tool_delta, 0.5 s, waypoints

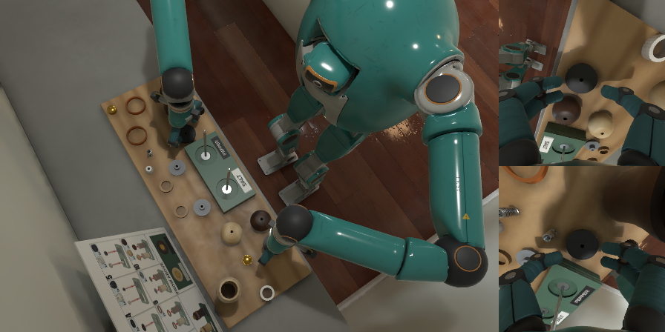R -90 964 452, 0 100 0, 38 0 92, 52, tips 0 -35 132, 12 33 133, -12 34 133. L 153 964 148, 0 100 -1, -61 -1 -79, 52, tips 0 35 132, 12 -34 133, -12 -34 133. Base. Camera 1010, 8 94 34, 100 -9 0

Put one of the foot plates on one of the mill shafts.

R500500500500500500501t500500499i500500500m500500500 L501500528501499500501t500500500i500500500m500500500
